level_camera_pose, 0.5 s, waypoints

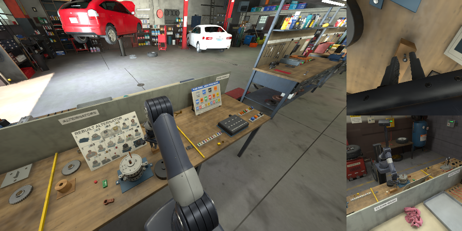R -149 749 543, 0 100 -1, -95 0 33, 23. Base. Camera 821, 0 63 78, 100 0 0
R463687386500600499405500533023 B500500500

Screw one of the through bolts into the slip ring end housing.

R463687386501600500405501533000
